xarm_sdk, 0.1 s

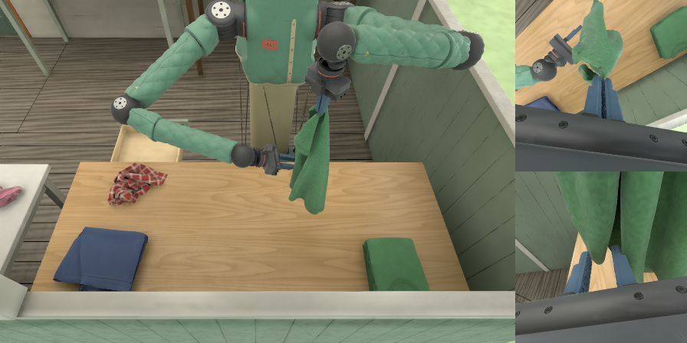R 641 36 1109, -8 94 -34, 100 8 0, 29. L 708 74 1462, 0 0 -100, 75 66 0, 2. Base. Camera 1387 -121 2116, -57 1 -82, 2 100 1
right.set_servo_cartesian([640.8, 36.4, 1109.0, -179.4, -70.2, 94.2])
right.set_gripper_position(226)
left.set_servo_cartesian([708.2, 74.0, 1461.5, 179.9, 0.0, 131.5])
left.set_gripper_position(19)
base.move(0.0, 0.0, 0.0)

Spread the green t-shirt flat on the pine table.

right.set_servo_cartesian([640.4, 48.6, 1107.6, -179.4, -70.2, 94.2])
left.set_servo_cartesian([708.2, 73.9, 1462.1, 179.8, 0.0, 131.5])
left.set_gripper_position(27)
